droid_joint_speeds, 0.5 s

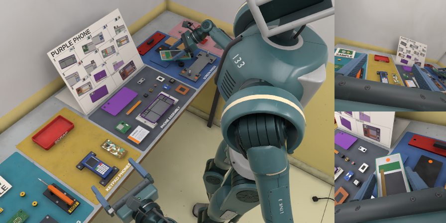R joints -12 22 45 88 68 -74 112, 370 -509 76, 70 28 -66, 37 -93 0, 72. L joints -30 23 32 123 -72 51 -62, 379 309 268, 80 -59 -7, -58 -80 12, 110. Torso joints 508. Base. Camera 197 677 993, 10 -65 -75, -97 -22 6

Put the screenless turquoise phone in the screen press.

[-0.12, 0.52, -0.10, -0.66, 0.51, -0.85, -1.25, 0.40, 0.00, 0.00, 0.00, 0.00, 0.00, 0.00, 0.00, 0.00, 0.000, 0.000, 0.000, 0.000]
